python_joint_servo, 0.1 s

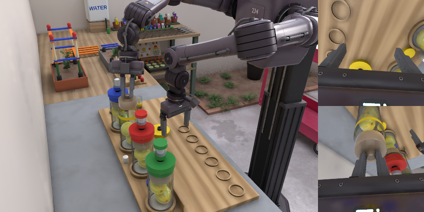R joints 103 6 -111 61 -58 24 87, 630 42 260, 14 31 -94, -91 41 0, 19. L joints 96 29 -115 99 -67 2 90, 466 118 129, 0 0 -100, 93 36 0, 99. Torso joints 803. Base. Camera 766 952 727, -24 -84 -49, -96 27 -1
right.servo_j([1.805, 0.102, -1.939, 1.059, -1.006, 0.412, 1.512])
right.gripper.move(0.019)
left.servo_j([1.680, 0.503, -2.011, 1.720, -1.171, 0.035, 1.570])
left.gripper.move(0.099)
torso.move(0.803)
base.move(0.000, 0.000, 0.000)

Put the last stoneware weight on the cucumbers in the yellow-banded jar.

right.servo_j([1.798, 0.107, -1.939, 1.065, -1.001, 0.405, 1.511])
right.gripper.move(0.008)
